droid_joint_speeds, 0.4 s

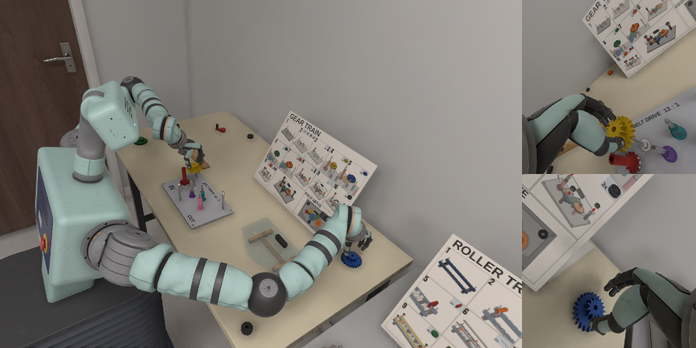R joints 75 64 -38 67 85 -77 42, 720 -393 50, 0 0 -100, 100 -6 0, 47, tips 13 10 105, 20 69 105, 5 69 106. L joints 112 70 -72 140 115 -124 154, 452 150 123, 1 1 -100, -95 -30 -1, 25, tips 12 -20 104, 20 -59 105, 5 -57 105. Torso joints 118. Base. Camera 58 -768 807, 49 65 -59, 82 -56 7

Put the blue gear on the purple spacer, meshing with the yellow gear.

[0.00, 0.01, 0.00, 0.01, 0.00, 0.00, 0.00, 0.41, 0.000, 0.000, 0.000, 0.000, 0.000, 0.000, 0.000, 0.000, 0.000, 0.00, -0.03, -0.05, 0.04, -0.02, -0.01, 0.10, 0.87, 0.000, 0.000, 0.000, 0.000, 0.000, 0.000, 0.000, 0.000, 0.000, 0.000, 0.000, 0.000, 0.000]
